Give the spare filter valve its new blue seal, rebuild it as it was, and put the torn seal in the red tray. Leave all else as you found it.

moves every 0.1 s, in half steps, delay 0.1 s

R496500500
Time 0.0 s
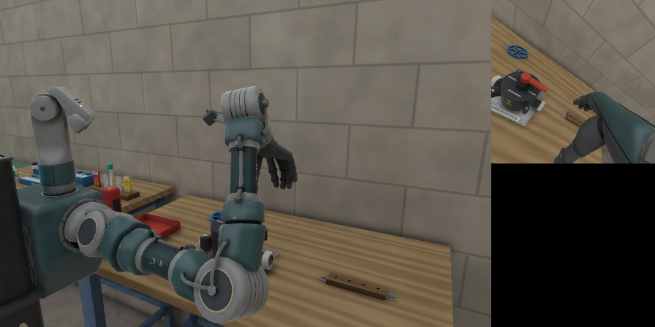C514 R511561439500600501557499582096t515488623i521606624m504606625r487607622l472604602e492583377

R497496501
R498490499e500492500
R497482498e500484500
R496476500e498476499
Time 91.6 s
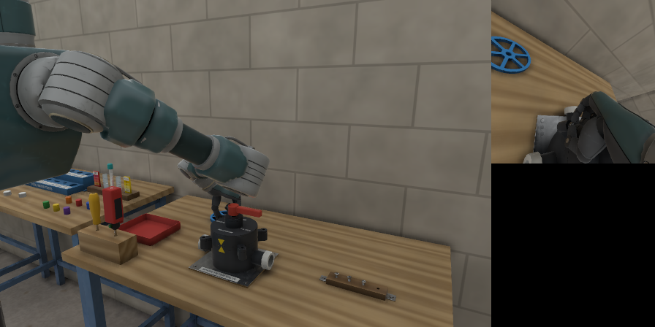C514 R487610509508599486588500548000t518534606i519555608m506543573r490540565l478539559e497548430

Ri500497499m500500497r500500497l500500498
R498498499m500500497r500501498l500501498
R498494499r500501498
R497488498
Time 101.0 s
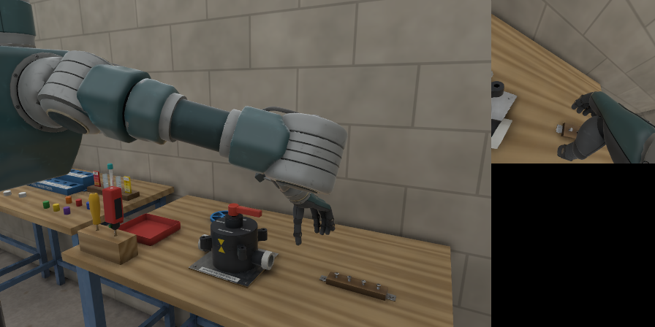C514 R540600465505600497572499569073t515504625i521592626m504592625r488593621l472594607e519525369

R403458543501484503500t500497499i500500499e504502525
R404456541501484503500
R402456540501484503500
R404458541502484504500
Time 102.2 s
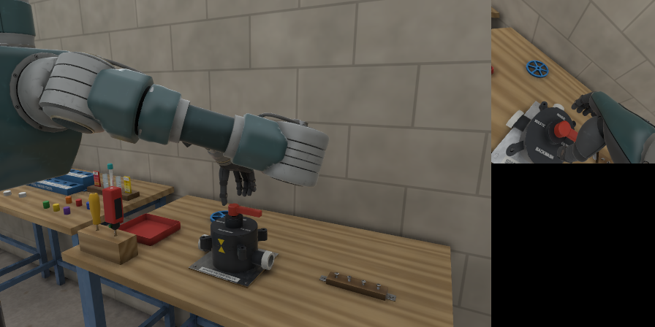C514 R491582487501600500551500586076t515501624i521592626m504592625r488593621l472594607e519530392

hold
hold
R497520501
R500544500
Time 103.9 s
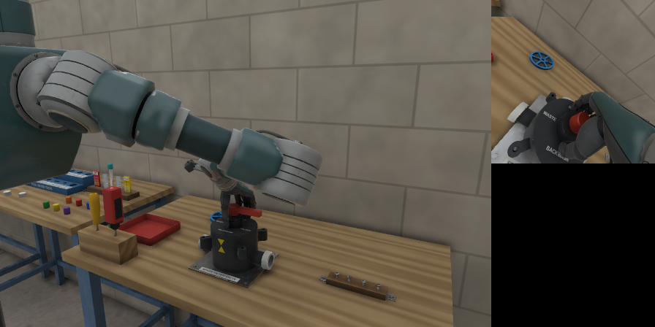C514 R492599487500600500550500586063t515509624i521588626m504586625r488586621l473586609e516538392

Rt500505500i500496500m500495500r500495500l500495500
Rt500504500i500496500m500495500r500495500l500496500
Rt500499500i500496500m500495500r500495500l500496500
Ri500496500m500495500r500495500l500496500
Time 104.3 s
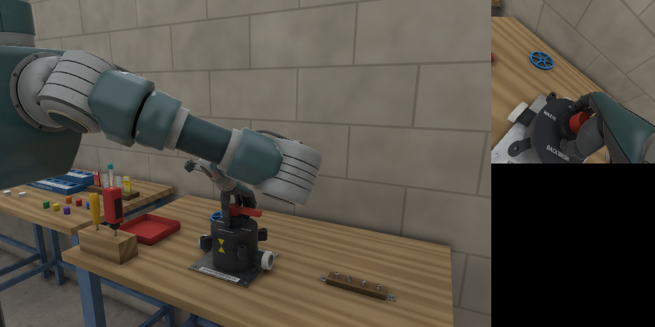C514 R492599487500600500550500586054t515513624i521583626m504579625r488580621l473580609e516538392

Ri500496500m500495500r500495500l500496500
Ri500495500m500501500r500495500l500496500
Ri500495500m500502500r500495500l500496500
Ri500494500r500495500l500495500
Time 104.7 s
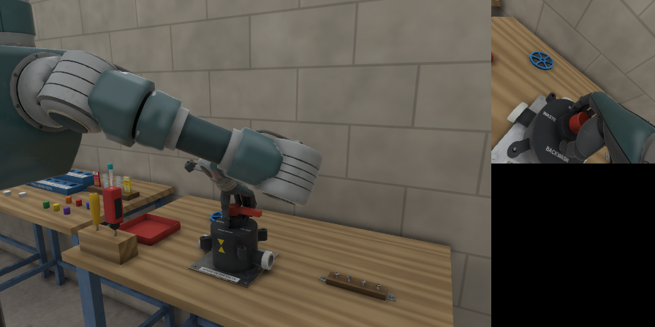C514 R492599487500600500550500586052t515511624i521578626m504577626r488573622l472575609e516538392

Ri500498500r500495500l500495500
Rt500507500i500497499m500498499r500501500l500501500
Rt501513499i500494499m500496499r500502500l500502500
Rt501516498i500492498m500495499
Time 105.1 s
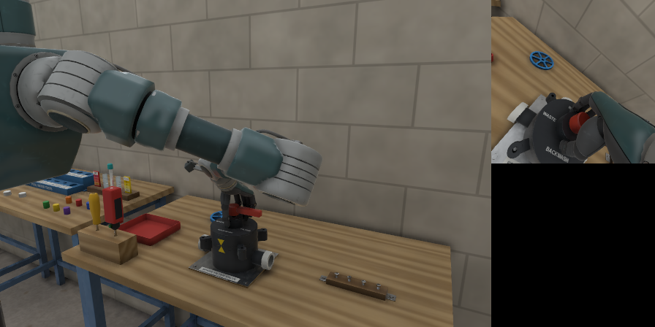C514 R492599487500600500550500586050t515512624i521576626m504577625r488570622l472572609e516538392

R497496501i500491499
R497482501t500515498i499489498m500495499r500498500l500499500
R496466500
R480460498e507482509
R458464496
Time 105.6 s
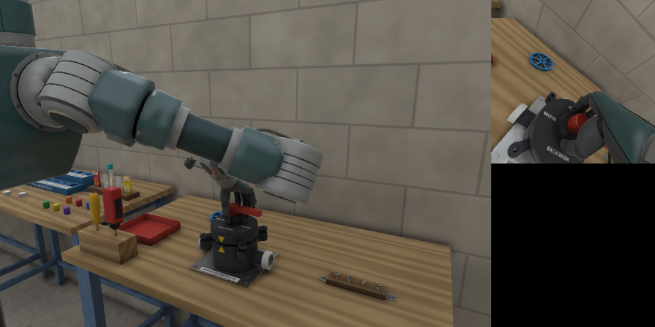C514 R492596487500600500550500586048t515514624i521576625m504577625r488570622l472572609e516537392

R425476498
R400492497
R386500496
R387502494
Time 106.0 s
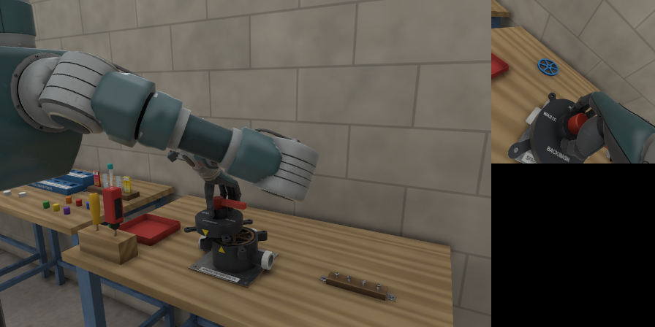C514 R478592487500600501550500586048t514514624i521576625m504577625r488569622l472572609e515539398

R389502495e463538564
R389502495e455538569
R389504495e446540568
R392512494e438542561
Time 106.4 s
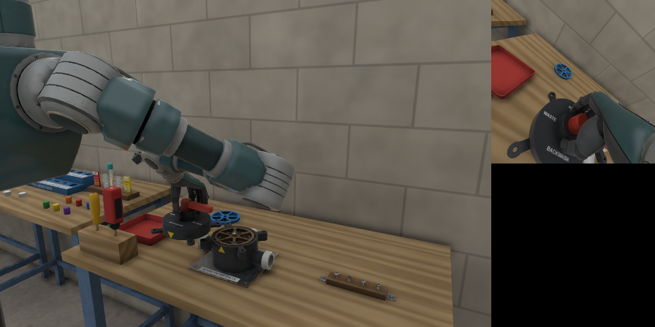C514 R454593487500600501550499586048t514514624i521576625m504577625r488569622l472572609e506549412

R407536496e441544544
R426562496e447544522
R456580495e465536500
R482582499t502515498e480526486
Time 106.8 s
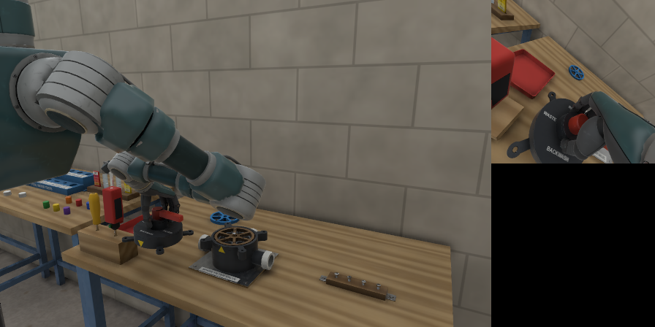C514 R434601486500600500550500586048t514514624i521576625m504577625r488569622l472572609e494558422

R497572498e491520483
R498556499e494516487
R497540501e495510492
R496526500
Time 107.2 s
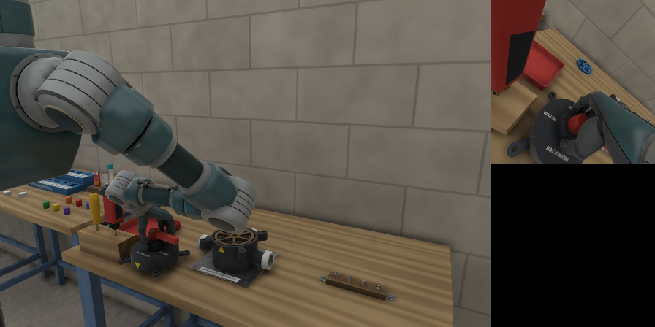C514 R433617486500600500550500586048t515514624i521576625m504576625r488569622l472572609e490563419

R498512499
hold
hold
R498498499
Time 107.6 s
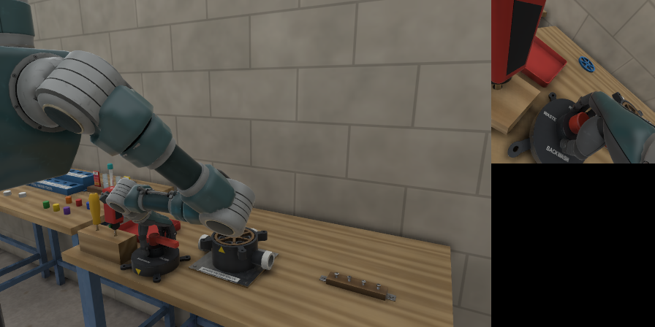C514 R433621486500600500550500586048t515514624i521576625m504576625r488569622l472572609e490564419

R498500499t500511499i500492499m500496499
Rt500504500i500497500m500499500
Rt500499500i500501500m500501500r500501500l500501500
Rt500499500i500501500r500502500l500502500
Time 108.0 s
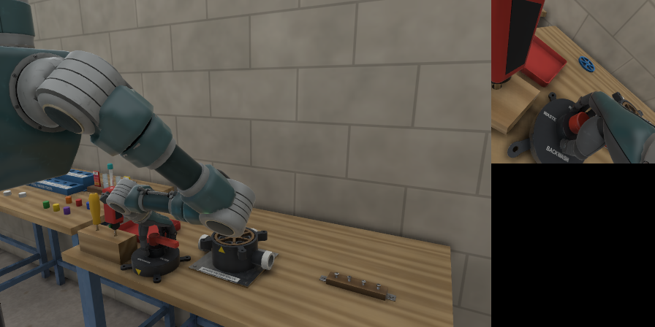C514 R433621486500600500550500586048t515513624i521576625m504576625r488569622l472572609e490564419

Rt500499500i500502500m500502500r500503500l500503500
Rt500498500i500502500m500503500r500503500l500503500
Rt500495500i500506500m500506500r500507500l500507500
Rt500491500i500511500m500511500r500516500l501513500
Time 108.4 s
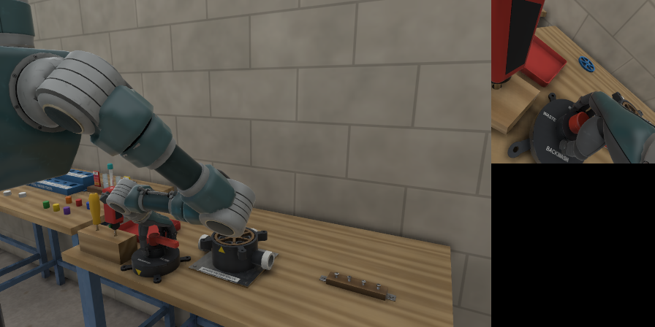C514 R433621486500600500550500586053t515511624i521579626m504579625r488572622l472575609e490564419

Rt500491500i500512500m500511500r500517500l501514499
Rr500513500
Rt500498500l500505499
Rl499504499
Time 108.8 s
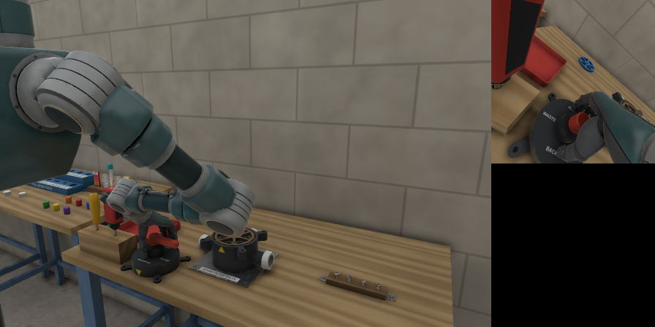C514 R433621486500600500550500586075t515502624i521592626m504591625r488590622l473590609e490564419

R496498500
R496484500
R498464499
R498448499
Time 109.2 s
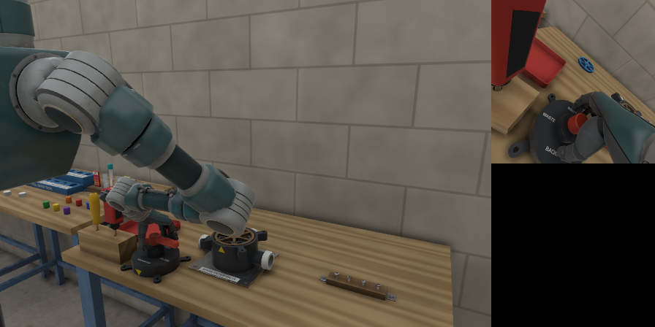C514 R432618486500600500550500586076t515501624i521592626m504592625r488592622l472594607e490564419

R498440499e511480513
R498442499e509480517
R498452499e508484514
R497474498
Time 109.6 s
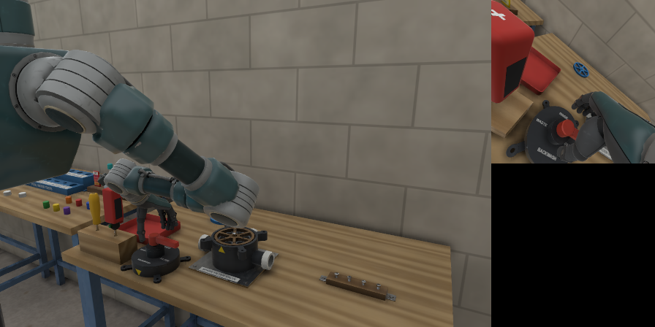C514 R433606486500600501550500586076t515501624i521592626m504592625r488593622l472594607e492561421

hold
hold
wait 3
R497502501
hold
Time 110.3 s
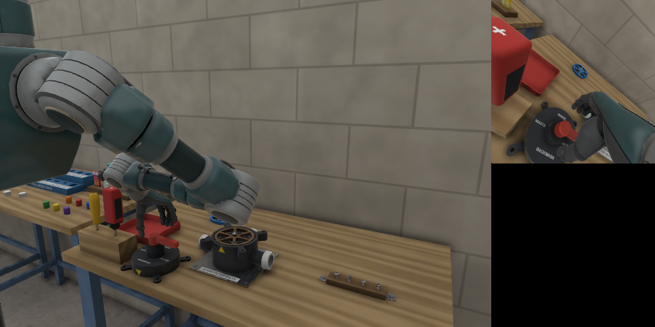C514 R433604486500600500550500586076t515501624i521592626m504592625r488593622l472594607e492560422

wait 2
Ri500501500
Rt500497500i498504500m500488499r500493499l501498501
Rt500492500i496509500m501468484r500474492l503481503
Rt500489499i495511498m502456461r501454471l506454492
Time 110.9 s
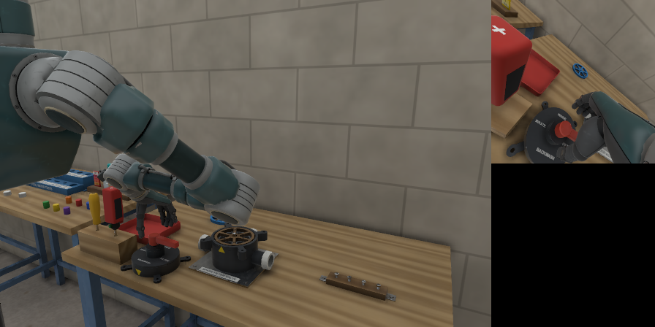C514 R433605486500600500550500586075t515499624i520596626m504583624r488587621l473592608e492560422

Rt500490499m502469456r502459450l506448465
Ri498503499m501487470l503471453
Rm501497488r501496477l501493466
Rm500499495l500501485
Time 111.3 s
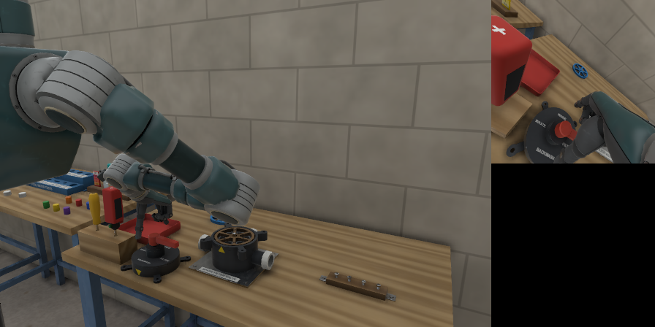C514 R433605486500600500550500586071t515488623i515603625m506544577r489540571l478538569e492560422

Rl501500496
R510498499t500505501i500494501m500500499r500500498l500501497
R532498500t500511501i500488501
R559496502t500514501i500488500
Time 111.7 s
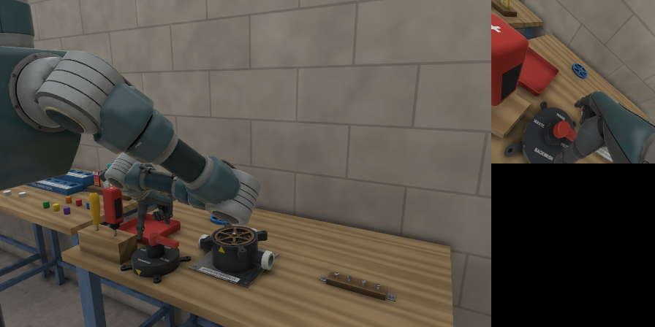C514 R434604486500600500550500586066t515491624i515599626m506544574r490540566l479539560e493560422

R582494502t500512498i500493498
R596494503t500511492i500492490e559456447
R601494501t501513483i501488482e557450446
R602492504i501491485
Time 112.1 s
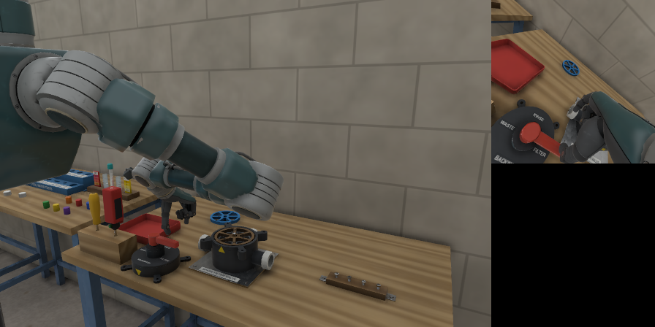C514 R453603486500600500550500586040t516509619i515584619m506544574r490540566l478539560e503553412

R602492504i500498493
R602492504t499501499i499500500
R602492504t499504499i500496499m500500498r500500499l501500499
R593494504t500501500i500499500m500500499r501500500l501500500e527460458
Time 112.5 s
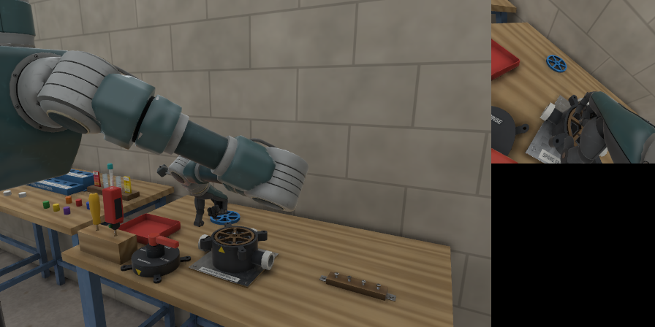C514 R476602487500600500550500587030t516516608i516578609m506544574r490540566l478539560e512544400

R581496504t500504499i500497499m500500498r500500499l500500499e521464468
R557506501t500499500i500502500m500500501r500500501l500500501
R528520500
R505524499t500498500
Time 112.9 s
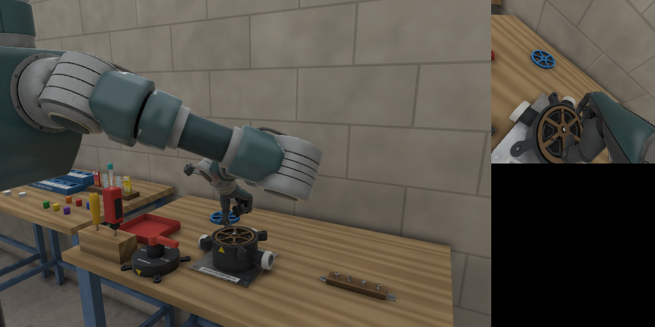C514 R492602488500600500550500586027t516518607i516576608m506543573r490540566l478539560e517537393

R498514499
hold
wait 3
R496498500
hold
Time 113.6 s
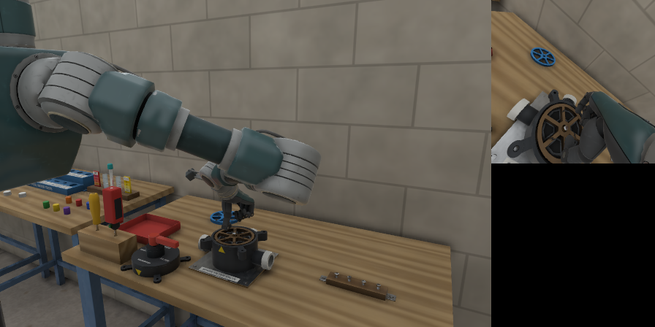C514 R492605488500600500550500586029t516517607i516578608m506544574r490540566l479539560e516538393

hold
hold
R499516497500502500500
R502534497
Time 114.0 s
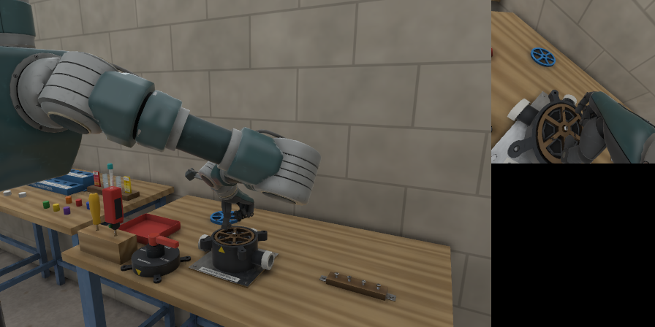C514 R492605488500600500550500586029t516517607i516578608m506544574r490540566l479539560e516538393

R502538497
R498532499
R497528498
R497524498
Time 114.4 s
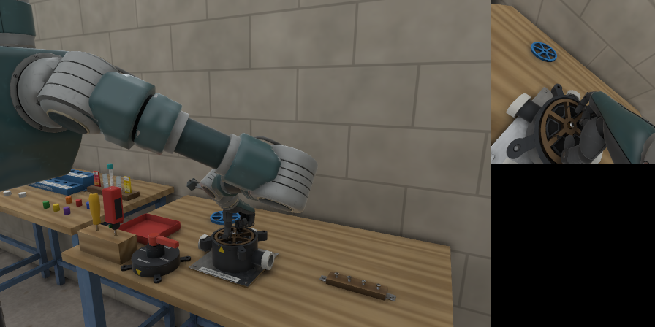C514 R493613487500600500551500586029t516517607i516578608m506544574r490540566l479539560e515541393

R498514499
hold
hold
Rt501504499i500497500
Rt501506499i500495500
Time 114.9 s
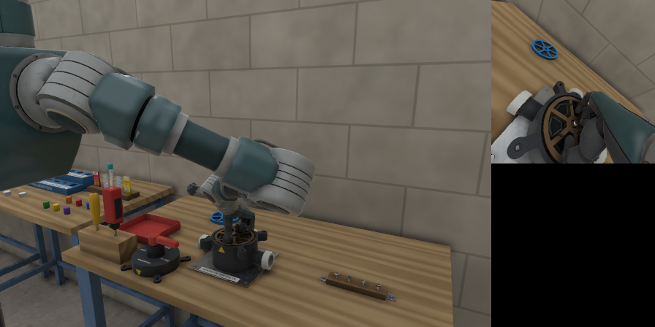C514 R493615487500600500551500586029t516516607i516578608m506544574r490540566l479539560e514543393

Ri501495500
Ri501495500
Rt500502500i500495500
Ri500495500
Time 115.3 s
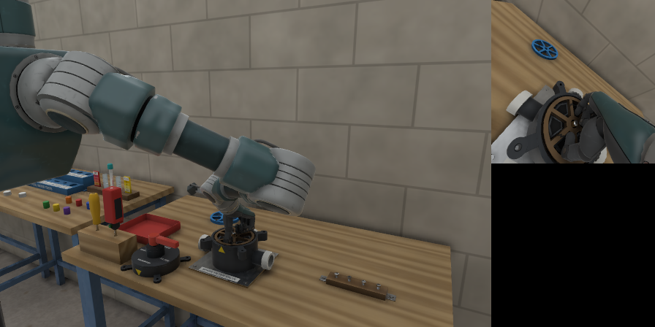C514 R493616487500600500551500586021t517522606i517572608m506544574r490540566l479539560e514543393

Rt500496500i501495500
Ri501495500
Rt500503499i500497498l500500499
Rt501512497i502491495m500500497r500500497l500500497
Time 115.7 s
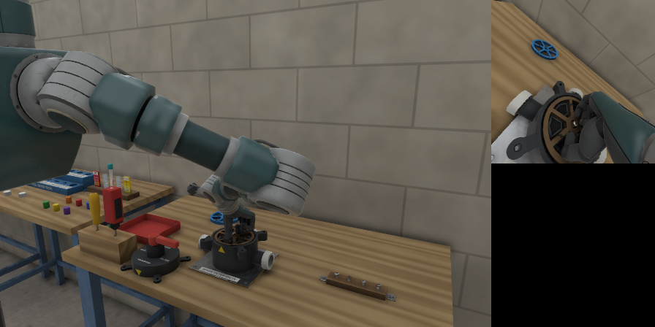C514 R493616487500600500551500586019t517521606i518566608m506544574r490540566l479539560e514543393

Rt502519494i503485491l501500497
Rm500500497r500500497
R497496501t501511497i502488495m500500497r500500497l501501497
R497484501t501507498i501491496m500500497
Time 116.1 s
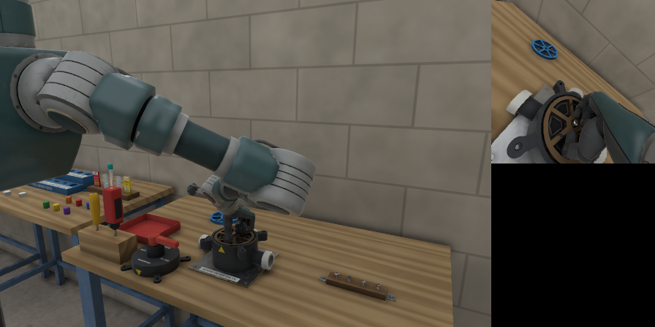C514 R493616487500600500551500586016t517524606i518566607m506544571r490540563l479539557e514543393

R497468501t501506498i501492496m500500497r500500497l500500498
R497456501t500507496i501491495m500500497r500500497l500500498
R497454501t500510495i502490495m500500497l500500498e511476502
R498474499t501511497i501491498m500500497r500501497l500501498
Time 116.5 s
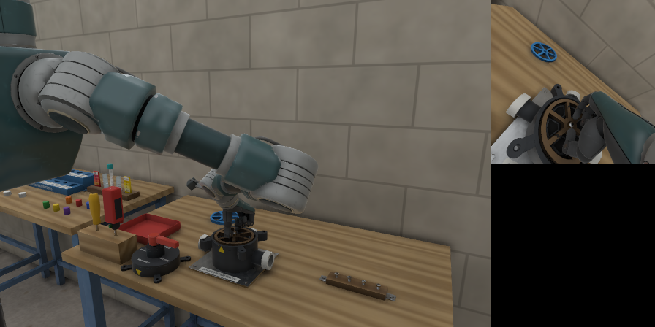C514 R493610487500600500551500586008t517529605i519560604m506544567r490540560l479540554e515541393

Rt500497503i499503504m500500508r500500507l500499506
Rt500498504i499500505
Rt500498503i500499504
Rt500503501
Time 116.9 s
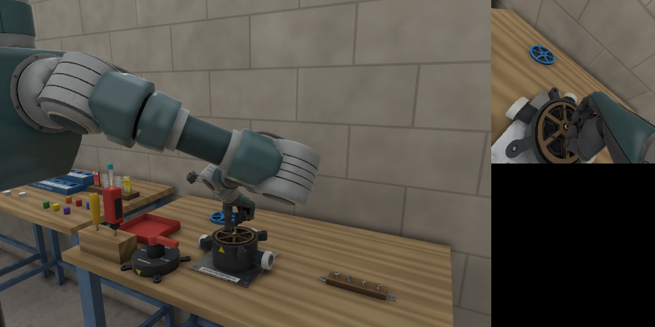C514 R493607487500600500551500586003t517532606i518558607m506543572r490540564l478539558e516539393

Rt500504500i501495500
R498492499t500505500
R498484499i500497499
R498482499t500503500
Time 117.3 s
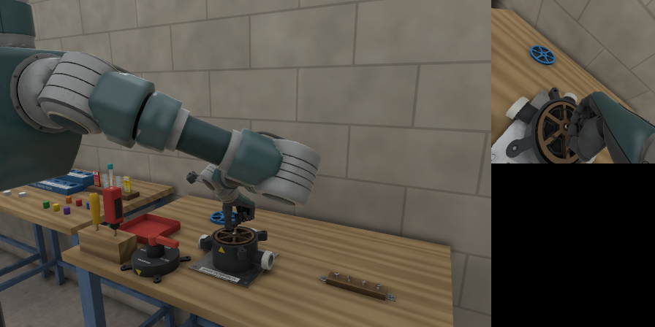C514 R493607487500600500551500586000t518537607i519552608m506544574r490540566l478539559e516539393

Rt500504500
Rt500505500
Rt501505497i501495497
Rt501502498i501497498m500500497r500500497l501500497
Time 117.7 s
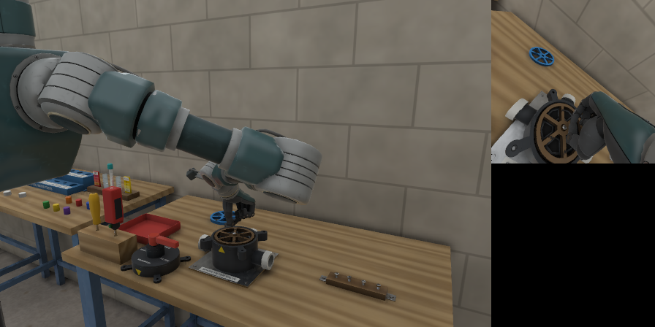C514 R493605487500600500551500586000t517540607i519552608m506544574r490540566l478539559e516538392

Rt500501498 B503498504
Ri500497499m500500497r500500497 B512494512
Rm500500497r500501498l500501498 B525489524
Rr500501498 B536485535
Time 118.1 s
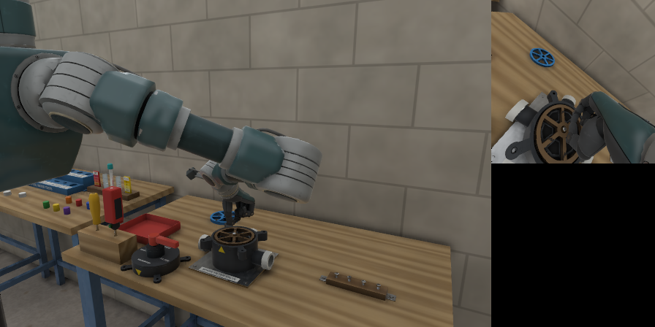C514 R493604489500600501550499587000t517540606i520551608m506544571r490540563l479539557e518538395

Ri500498499 B543482542
B545481544
B543482542
Ri501499499 B536485537
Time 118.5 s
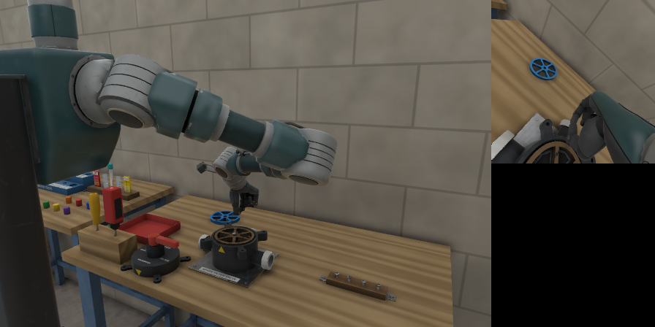C514 R497605512500600500539500592000t517539606i519551608m506544569r490541561l479540555e532538421

B526489527
Rt500502499 B515494515
hold
hold
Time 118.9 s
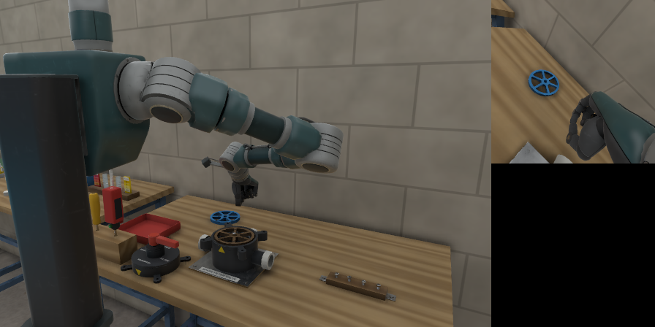C514 R497605529500600500531500595000t517540606i520551608m506544569r490541561l479540555e540538441

hold
hold
R500502504
hold
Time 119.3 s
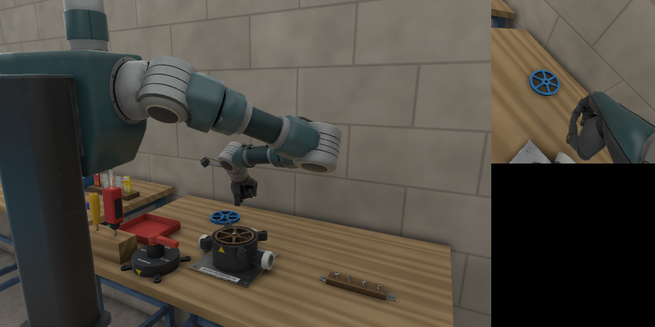C514 R496604527500600500532500595000t517540606i520551608m506544569r490541561l479540555e539538440

hold
hold
hold
hold
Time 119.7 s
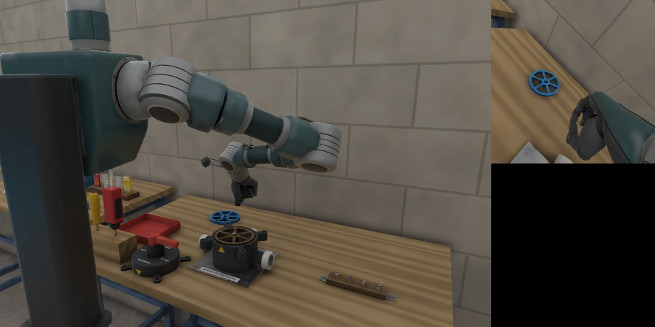C514 R496605528500600500532500595000t517540606i520551608m506544569r490541561l479540555e539538441

R475502504500496500500
R448506506500492500500
R419512511500488500500
R402516512500484500500
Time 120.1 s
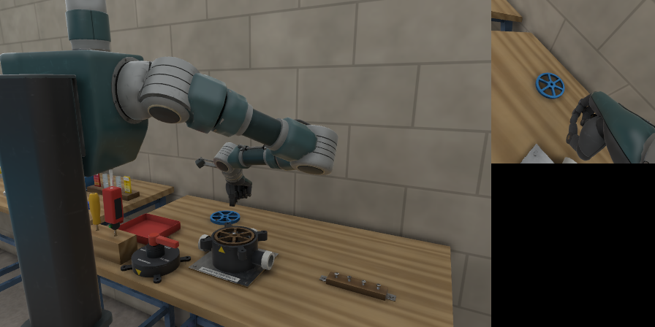C514 R489606529500600500528500596000t517540606i520551608m506544569r490541561l479540555e538540443

R394516514501482498500e458530556
R391516515501482498500e452528558
R391516515500482500500e447530555
R391518512500482500500e444530553
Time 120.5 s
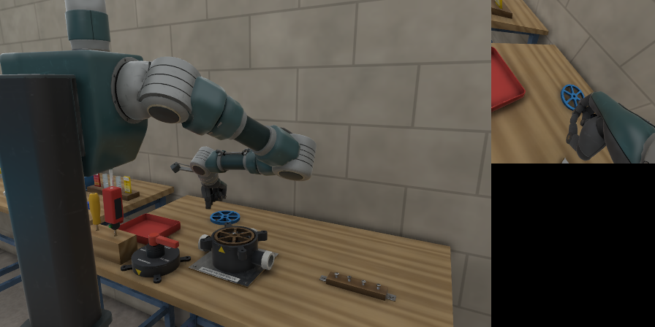C514 R467609533500600500515500599000t517540606i520551608m506544569r490541561l479540555e528547455

R391516515500482500500e439526552
R391514515500484500500e435524552
R391516515500484500500e430524547
R391516515502482501500e428520544
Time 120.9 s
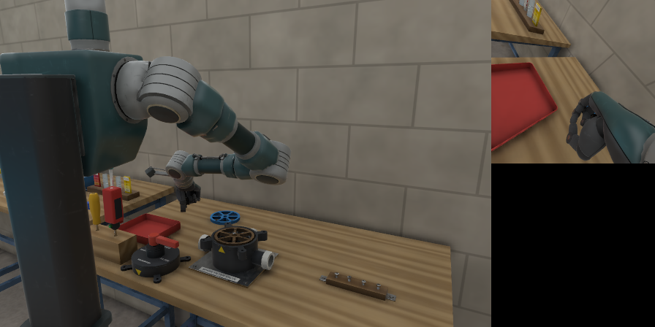C514 R444613537500600500502500600000t517540606i520551608m506544569r490541561l479540555e515553466

R391516515502482501500e426516543
R396516515500482500500e426514540
R407514513500484500500e430510533
R422514510500488500500e440506523
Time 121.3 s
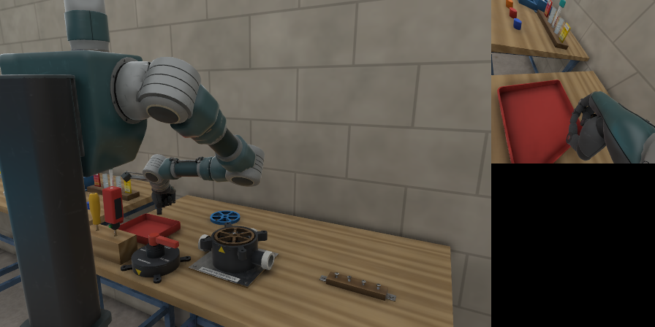C514 R421617541500600500489501599000t517540606i520551608m506544569r490541561l479540555e499557476

R453522505502492501500
R478528501502496501500
R494520499
hold
